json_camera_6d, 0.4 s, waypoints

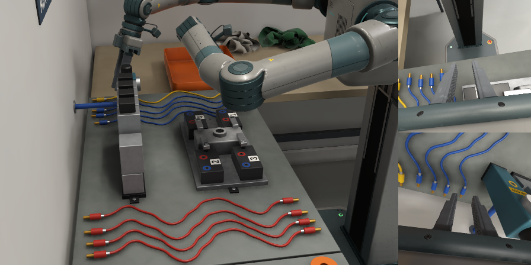R -260 -148 1563, -28 94 21, 40 32 -86, 31. L 142 -135 1529, 64 60 48, 16 51 -85, 32. Base. Camera 1583, 0 -88 -48
{"right": {"position": [-0.260, -0.148, 1.563], "rotation": [0.873, 0.155, 0.462, 0.399, 0.316, -0.861], "gripper": 0.031}, "left": {"position": [0.142, -0.135, 1.529], "rotation": [0.752, -0.617, -0.233, 0.157, 0.510, -0.846], "gripper": 0.032}, "base": [0.000, 0.000, 0.000]}

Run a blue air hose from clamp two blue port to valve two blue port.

{"right": {"position": [-0.305, -0.086, 1.567], "rotation": [0.841, 0.196, 0.504, 0.435, 0.307, -0.846], "gripper": 0.031}, "left": {"position": [0.142, -0.134, 1.628], "rotation": [0.569, -0.769, -0.291, 0.196, 0.470, -0.861], "gripper": 0.032}, "base": [0.000, 0.000, 0.000]}
